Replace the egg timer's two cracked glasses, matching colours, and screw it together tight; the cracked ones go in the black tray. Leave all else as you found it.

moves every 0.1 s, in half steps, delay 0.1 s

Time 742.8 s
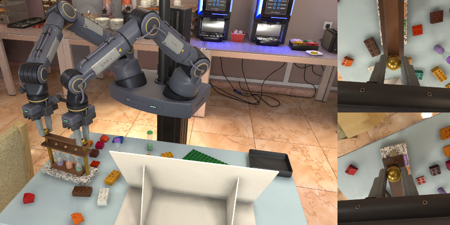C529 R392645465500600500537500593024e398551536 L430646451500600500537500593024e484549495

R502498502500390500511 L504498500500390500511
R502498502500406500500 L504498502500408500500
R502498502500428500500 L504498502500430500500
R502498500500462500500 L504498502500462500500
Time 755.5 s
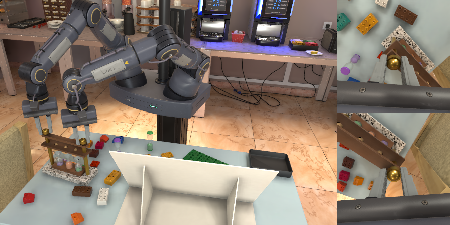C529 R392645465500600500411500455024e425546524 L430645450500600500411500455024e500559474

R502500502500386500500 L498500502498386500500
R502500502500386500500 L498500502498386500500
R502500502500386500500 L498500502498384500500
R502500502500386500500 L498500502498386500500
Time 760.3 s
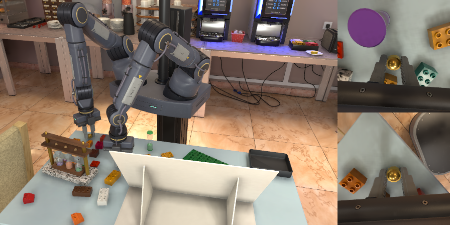C529 R415686520500600500575500566024e411549528 L459684467500600500600500492024e493556480

L500510500
hold
hold
R502502502500500500514 L502502502500500500513
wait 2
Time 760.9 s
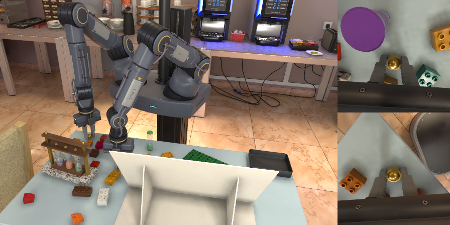C529 R415686520500600500576500566024e412550527 L459686467500600500600500492024e492558480

hold
L500500500
hold
hold
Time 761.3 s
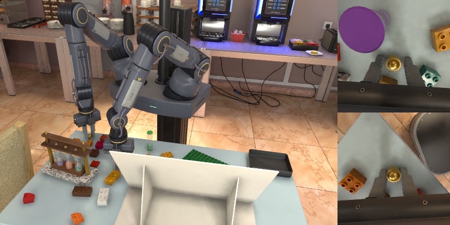C529 R415686520500600500576500566024e412550527 L459687467500600500600500492037e492558480

hold
hold
hold
R500490500 L502492502
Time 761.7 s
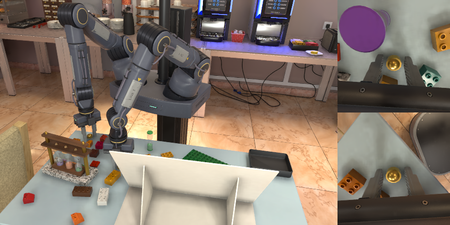C529 R415687520500600500576500566038e412550527 L459687467500600500600500492037e492558480

R500476500 L502480502
R500456496 L500470502
R499438488500496500500 L500466502
R495426469500490500500 L502474502
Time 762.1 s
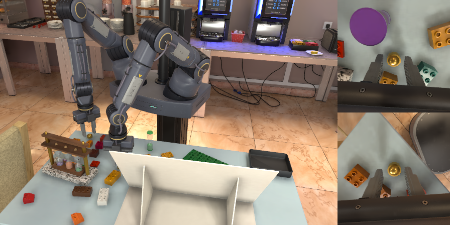C529 R415680519500600500575500566038e410546531 L459682467500600500600500492037e493556481

R490426447500486500500 L502488500
R486426428500482500497
R485428420500480500500
R485432418500478500500
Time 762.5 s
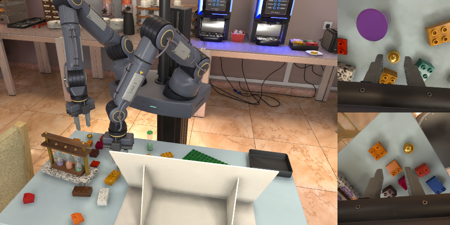C529 R412664507500600500567500574038e403539545 L459680467500600500600500492037e495553481

R485434414500478500500
R485438416500480500500
R485440414498480500500
R484440412498478500500
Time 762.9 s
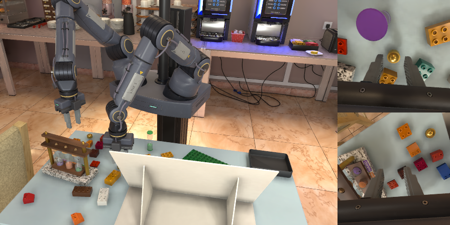C529 R409651489500600500555500583035e400539547 L459680467500600500600500492037e495553481

R484444412500478500500
R484450410500478502500
R485460414500478502500
R487478432498482500500
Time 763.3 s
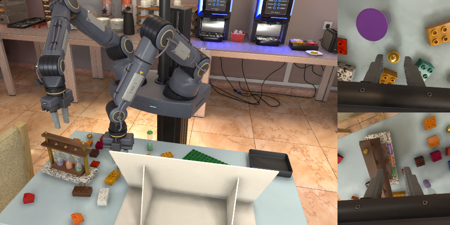C529 R405640469500600500541500591035e401544540 L459680467500600500600500492037e495553481

R493500457498488500500
R496510479
hold
hold
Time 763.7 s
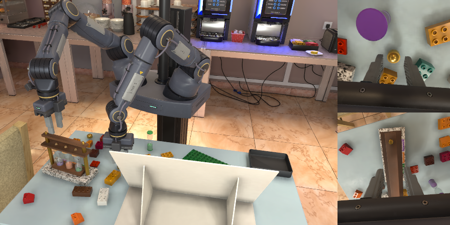C529 R403639461500600500534500594035e401550534 L459680467500600500600500492037e495553482

hold
R502512502
R502526500500502500500
R502538500
